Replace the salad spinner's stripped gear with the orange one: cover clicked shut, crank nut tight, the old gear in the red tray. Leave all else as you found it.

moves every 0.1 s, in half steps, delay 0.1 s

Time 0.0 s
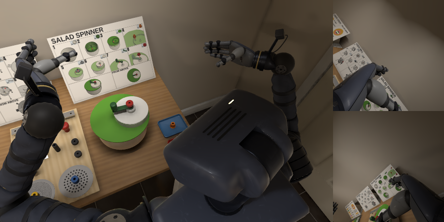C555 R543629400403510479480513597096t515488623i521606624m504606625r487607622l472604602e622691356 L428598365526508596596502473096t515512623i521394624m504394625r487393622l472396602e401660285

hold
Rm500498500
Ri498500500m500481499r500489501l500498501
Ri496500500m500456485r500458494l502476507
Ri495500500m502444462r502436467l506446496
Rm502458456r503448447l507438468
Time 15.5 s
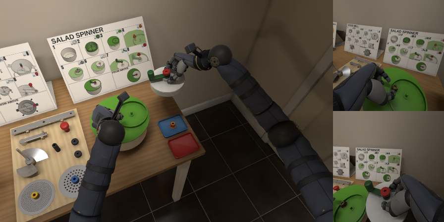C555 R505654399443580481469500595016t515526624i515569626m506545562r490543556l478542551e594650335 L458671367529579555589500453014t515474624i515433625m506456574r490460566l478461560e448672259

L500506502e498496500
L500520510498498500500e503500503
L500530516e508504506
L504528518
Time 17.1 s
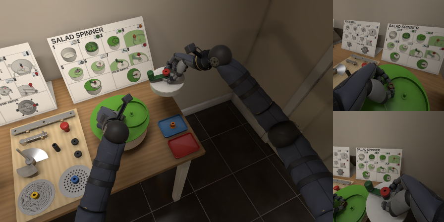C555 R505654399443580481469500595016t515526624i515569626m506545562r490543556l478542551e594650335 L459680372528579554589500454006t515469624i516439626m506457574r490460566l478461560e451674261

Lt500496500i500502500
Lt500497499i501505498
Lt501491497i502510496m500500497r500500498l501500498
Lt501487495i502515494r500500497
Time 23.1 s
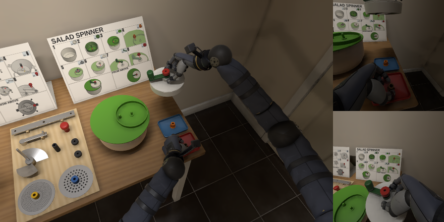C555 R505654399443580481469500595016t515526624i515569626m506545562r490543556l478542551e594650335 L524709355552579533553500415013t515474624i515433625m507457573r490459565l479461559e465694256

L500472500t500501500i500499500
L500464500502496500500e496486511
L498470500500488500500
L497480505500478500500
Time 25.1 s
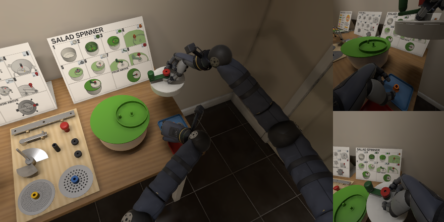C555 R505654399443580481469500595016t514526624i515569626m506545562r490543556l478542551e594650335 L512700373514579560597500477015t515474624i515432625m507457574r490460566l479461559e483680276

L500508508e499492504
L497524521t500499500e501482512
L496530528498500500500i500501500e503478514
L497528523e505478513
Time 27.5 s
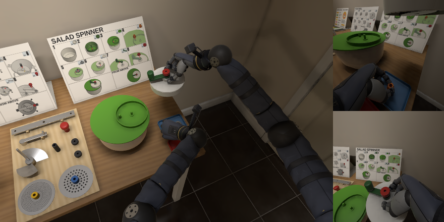C555 R505654399443580481469500595016t515526624i515569626m506545562r490543556l478542551e594650335 L512709381514579559597500477002t516466624i516441625m507457569r490460561l479461555e485674279

hold
L500488500m500500497r500499497l500499498e495490503
L500472498e488474509
L502458489i502512496m500500497r500499498l500499498e475466506
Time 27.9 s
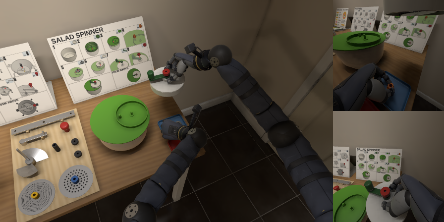C555 R505654399443580481469500595016t515526624i515569626m506545562r490543556l478542551e594650335 L512707381514579559597500477003t516467624i516442625m507456566r490460559l479460553e484671280

L505452476500502500500e464464504
L503444460500504500500e449456502
L500434447500506500500m500499498r500499499l500499499e437452494
L488426439500508500500e433460487
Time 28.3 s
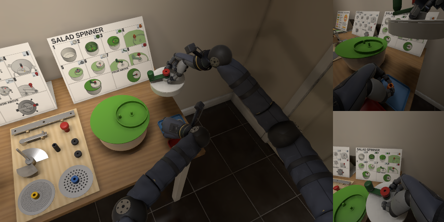C555 R505654399443580481469500595016t515526624i515569626m506545562r490543556l478542551e594650335 L513696375515579560597500475003t516467624i516442625m507456564r490459557l478459551e474662280

L472422441498508500500
L455422449498508500500m500499500r499499499
L442426456500508500500
L430430465500508500500e427470462
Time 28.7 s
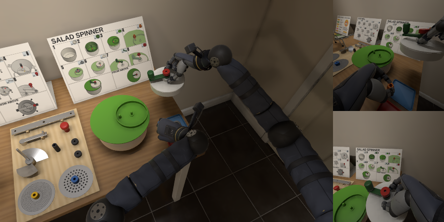C555 R505654399443580481469500595016t515526624i515569626m506545562r490543556l478542551e594650335 L506680363518579559595500470003t516467624i516441625m507455563r490458556l478459551e459657275

L422436473500508500500e431468459
L416444483500508500500e434472454
L410454493500508498500e444488454
L405464506500508500500
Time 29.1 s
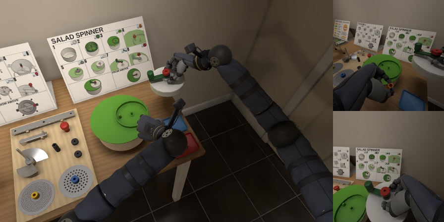C555 R505654399443580481469500595016t515526624i515569626m506545562r490543556l478542551e594650335 L489667358522579558593500464003t516467624i516441625m507455563r489458556l478458551e446651265

L401478517498508500500
L405494531500508500500
L412512544500508500500
L430528550500508500500
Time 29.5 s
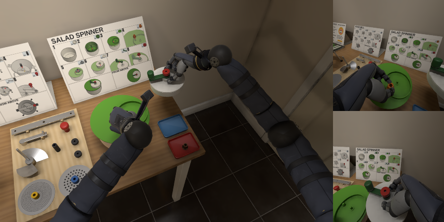C555 R505654399443580481469500595016t515526624i515569626m506545562r490543556l478542551e594650335 L469664362526579555591500459003t516467624i516441625m507455563r489458556l478458551e440651259

L450536549502506500500
L470538538502504500500
L485532522e505508505
L496520509
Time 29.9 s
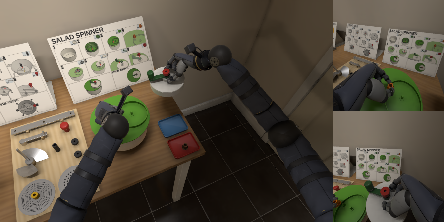C555 R505654399443580481469500595016t515526624i515569626m506545562r490543556l478542551e594650335 L459671371528579554589499455003t516467624i516441625m507455563r489458556l478458551e441654260

L500508502
hold
hold
hold
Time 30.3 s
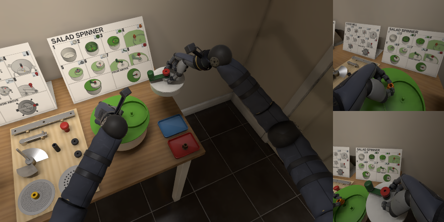C555 R505654399443580481469500595016t515526624i515569626m506545562r490543556l478542551e594650335 L459673372528579555589499455003t516467624i516441625m507455563r489458556l478458551e441654260

L500500500500500502500
L500508502500502502500
L502514501500504502500
L502512500
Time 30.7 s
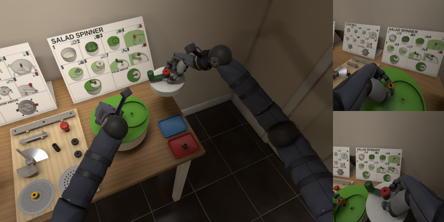C555 R505654399443580481469500595016t515526624i515569626m506545562r490543556l478542551e594650335 L459675372528579554589501454003t516467624i516441625m507455563r489458556l478458551e441655260

L502506500
L500506500
L500508500
L500508498
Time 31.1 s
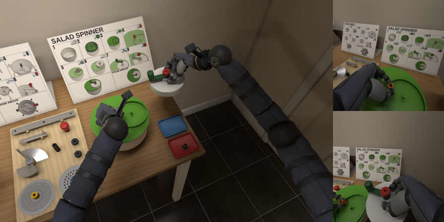C555 R505654399443580481469500595016t515526624i515569626m506545562r490543556l478542551e594650335 L459676372528579554588501453003t516467624i516441625m507455563r489458556l478458551e441656259

L500506498
hold
L502500500
hold
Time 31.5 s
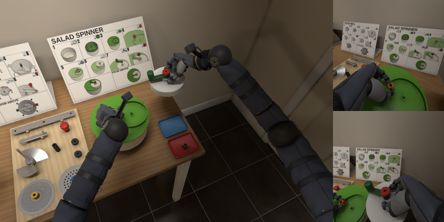C555 R505654399443580481469500595016t515526624i515569626m506545562r490543556l478542551e594650335 L459677372528579554588501453003t516467624i516441625m507455563r489458556l478458551e441656259

hold
L500504500
L500508500
L500510500
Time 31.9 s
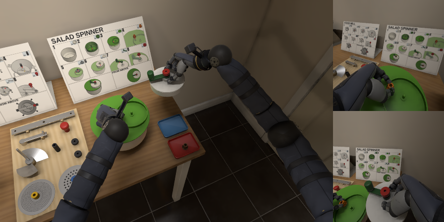C555 R505654399443580481469500595016t515526624i515569626m506545562r490543556l478542551e594650335 L459679372528579554588501453003t516467624i516441625m507455563r489458556l478458551e441657259

L500508498
L500510498
L500508500t501490497i501510497
Lt500497499i500503499
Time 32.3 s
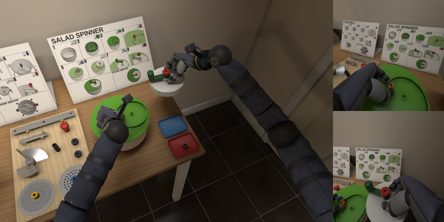C555 R505654399443580481469500595016t515526624i515569626m506545562r490543556l478542551e594650335 L459680372528579554588501453004t516467624i516441625m507455563r489458556l478458551e441658259

Lt500501500i500499500
Lt500502500i500498500
Lt500503500i500497500
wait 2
R480502486500498502500 L500482498i500498500
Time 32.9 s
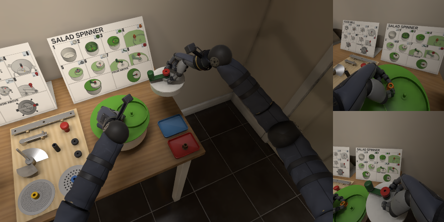C555 R505654399443580481469500595016t515526624i515569626m506545562r490543556l478542551e594650335 L459680372528579554588501453008t516470624i516439625m507455563r489458556l478458551e441658259

R457506473499496502500 L500466498t500503500i500493500m500500501r500500501l500500501
R437514459499496502500 L494456493t499508500i499489500m500502504r500500503l500501504
R427518454500496502500 L488456482i499491500m500501506r500501504l500501503e485476489
R423522451500494502500 L473458463m500500506r500502507l501502505e470476470
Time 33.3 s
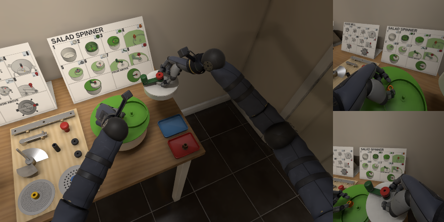C555 R493657391442579479466500594016t515526624i515569626m506545562r490543556l478542551e589652333 L458672371528579554588501453019t515476624i515429625m507456566r490458559l478459554e440654258

R423524451500494502500 L458464444t500503500m499500506r500500504l501500503
R425524452500494502500 L449472432m499500505r500500504l500500503
R427518454 L448480430m500501504l500500502
R439512461499496502500 L457488440m500500502r500500502
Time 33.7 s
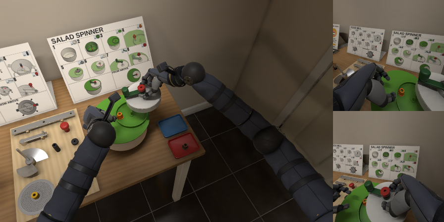C555 R477662381442578477462499593016t515526624i515569626m506545562r490543556l478542551e579654331 L448666357528579555589501454022t515479624i515427625m506456573r490459564l478460557e431652246

R456508469 L469492456l501500501
R478504485500498500500e477506491 L484496477m500500501r500501501l501500501
Re490506494
Lr500501501
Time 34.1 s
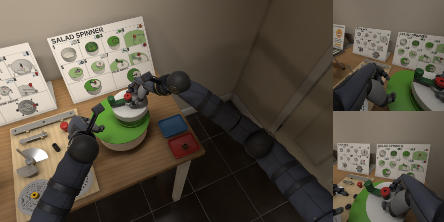C555 R471663377442578476461500592016t515526624i515569626m506545562r490543556l478542551e574655329 L444665351528579554588501453022t515479624i515427625m506457574r490460565l479460559e428652240

Ll500501501
hold
R500500498
R504516499499500502500
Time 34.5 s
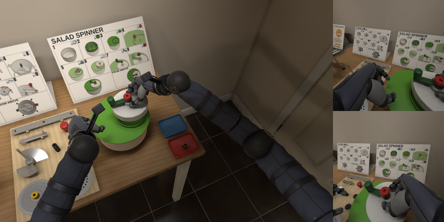C555 R471663377442578476461500592016t515526624i515569626m506545562r490543556l478542551e575655329 L444665351528579554588501453022t515479624i515427625m506457574r490460566l478461559e428652240

R508534500499500504500
R508532500
R502520500500500502500
R500512498
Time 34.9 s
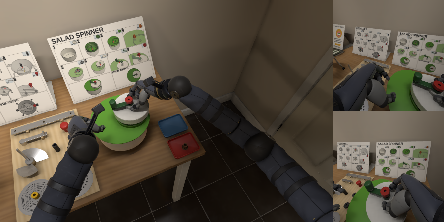C555 R472669377441577475461499592016t515526624i515569626m506545562r490543556l478542551e577660329 L444665352528579554588501453022t515479624i515427625m506457574r490460566l478461560e428652240

R500510500
R498506500
R496502499
R493500496
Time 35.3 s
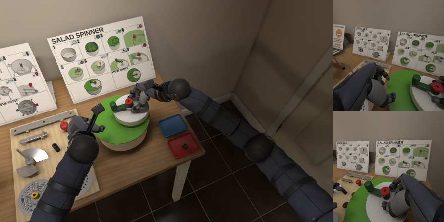C555 R471671377441577475461499592016t515526624i515569626m506545562r490543556l478542551e577660328 L444665352528579554588501453022t515479624i515427625m506457574r490460566l478461560e428652240

R493500496
R496502499
hold
R504500501
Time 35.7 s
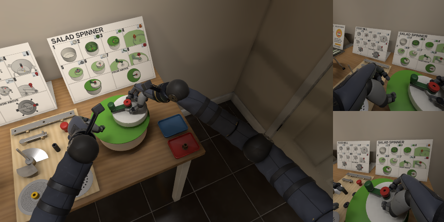C555 R470671376441577475461499592016t515526624i515569626m506545562r490543556l478542551e576660328 L444665351528579554588501453022t515479624i515427625m506457574r490460566l478461560e428652240

R506502501
R506502501500504500500
R504500499500510500500
R501500498500514500500
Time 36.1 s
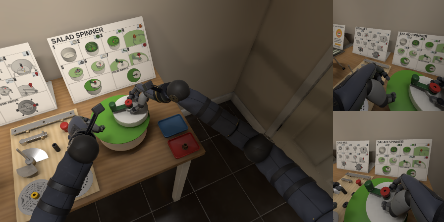C555 R471672376440577477464499593016t515526624i515569626m506545562r490543556l478542551e577661328 L444665352528579554588501453022t515479624i515427625m506457574r490460566l478461560e428652240

R501502498500514500500
R501502498500514500500
R501500498500514500500e505498503
R500500498500514500500
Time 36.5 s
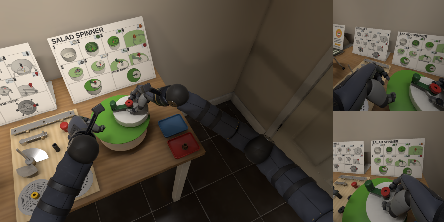C555 R471673376438577483473499596016t515526624i515569626m506545562r490543556l478542551e578662328 L444665351528579554588501453022t515479624i515427625m506457574r490460566l478461560e428652240

R502500500500514500500e505492505
R501502498500514500500
R502502500500514500500e505492503
R501504498500508500500
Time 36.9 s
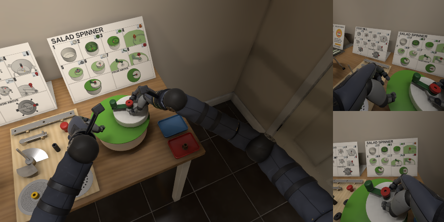C555 R471673376437577490484499599016t515526624i515569626m506545562r490543556l478542551e578661329 L444665351528579554588501453022t515479624i515427625m506457574r490460566l478461560e428652240

R502504500t502536485e507490504
Re503494503 L500500500
R500500500
hold
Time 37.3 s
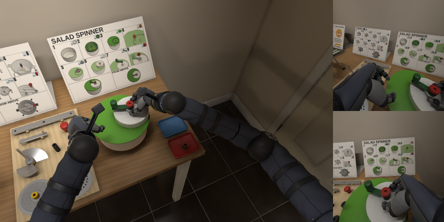C555 R471674376436577491485499599016t514526624i515569626m506545562r490543556l478542551e579660329 L444665352528579554588501453022t515479624i515427625m506457574r490460566l478461560e428652240

hold
hold
R502502500e505494503
R500506500e507490504
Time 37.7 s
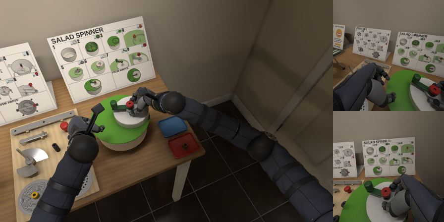C555 R471674376437577491485499599016t514526624i515569626m506545562r490543556l478542551e579659330 L444665352528579554588501453022t515479624i515427625m506457574r490460566l478461560e428652240

R500506500e505494503
R502508500e505496503
R502510501e505496503
R502512501
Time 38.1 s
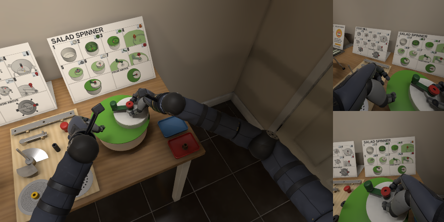C555 R471675376436577491485499599016t514526624i515569626m506545562r490543556l478542551e581658330 L444665351528579554588501453022t515479624i515427625m506457574r490460566l478461560e428652240

hold
hold
R500506500
R500502500t502528490i504471490
R500500500t500510498i501490498
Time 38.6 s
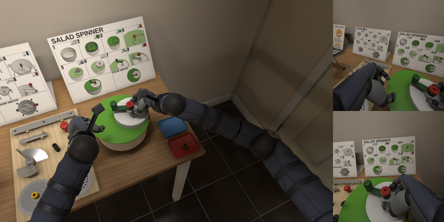C555 R471676376436576491485499599016t515526624i515569626m506545562r490543556l478542551e581658330 L444665351528579554588501453022t515479624i515427625m506457574r490460566l478461560e428652240

R500500500t501499500i501501500
Rt501498500i501502500
R500496500t500497500i501503500
R500482500t499497500i500503500
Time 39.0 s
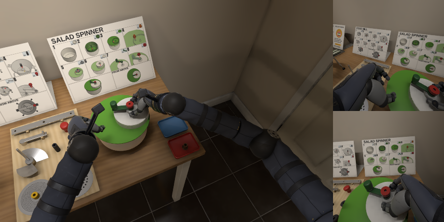C555 R471676376437577491485499599020t516523624i515572626m506545562r490543556l478542551e581657330 L444665351528579554588501453022t515479624i515427625m506457574r490460566l478461560e428652240

R500464500t500492500i500507500m500499505r500499504l501498503
R500456500t500494500i500503500m500499506l501497504
R500456500t500496500m500498508r500498507l500498504
R502456500t500498500i500501499m500499507r500499504l501498503
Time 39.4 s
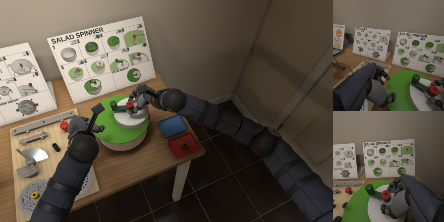C555 R471667376436577491485499599029t515516624i515577626m506544568r490541560l478540554e580653331 L444665351528579554588501453022t515479624i515427625m506457574r490460566l478461560e428652240

R506452499t500499500l501498503
R519438495502500501500i500501500m500500503r500500502l501499503
R535424494m500500502r500500502
R547416491504500501500r500500502
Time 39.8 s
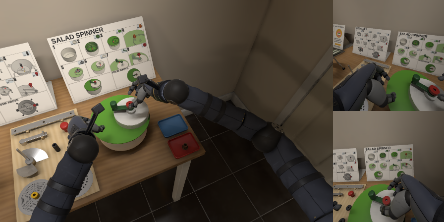C555 R475654376436576492485498599030t515516624i515578626m506543573r490540564l479538558e583647333 L444665352528579554588501453022t515479624i515427625m506457574r490460566l478461560e428652240

R557418489504500501500r500500502l500500501
R567434486502500501500e556484511
R571454485503500503500l500501501e560498508 Le498494499
R553496489502500501500e548516505
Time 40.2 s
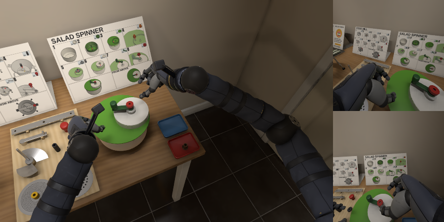C555 R487641373435576495486495599030t515516624i515578626m506543574r490540565l478538559e594643335 L444665351528579554588501453022t515479624i515427625m506457574r490460566l478461560e428652240

R529530493502500501500
R509532496
hold
hold
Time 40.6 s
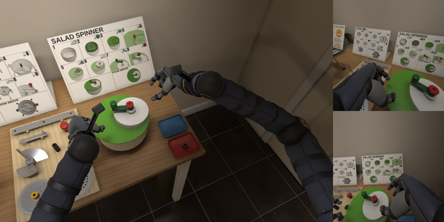C555 R493644372434575496486493599030t515516624i515578626m506543574r490540566l478539559e599647336 L444665352528579554588501453022t515479624i515427625m506457574r490460566l478461560e428651240

hold
R500500500
hold
hold
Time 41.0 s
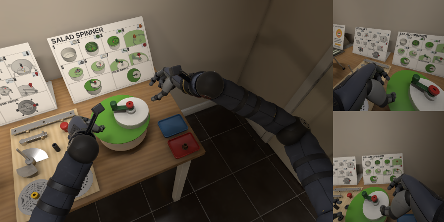C555 R492644372434575496486494599030t515516624i515578626m506543574r490540566l478539559e599647336 L444665352528579554588501453022t515479624i515427625m506457574r490460566l478461560e428651240

hold
hold
hold
hold
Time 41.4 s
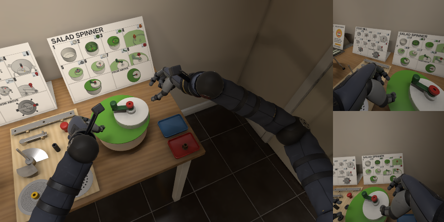C555 R492644372434575496486494599030t515516624i515578626m506543574r490540566l478539559e599647336 L444665351528579554588501453022t515479624i515427625m506457574r490460566l478461560e428651240

hold
hold
hold
hold
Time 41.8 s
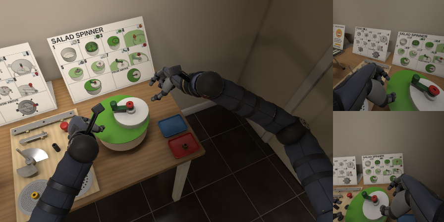C555 R492644372434575496486494599030t515516624i515578626m506543574r490540566l478539559e599647336 L444665351528579554588501453022t515479624i515427625m506457574r490460566l478461560e428651240

done
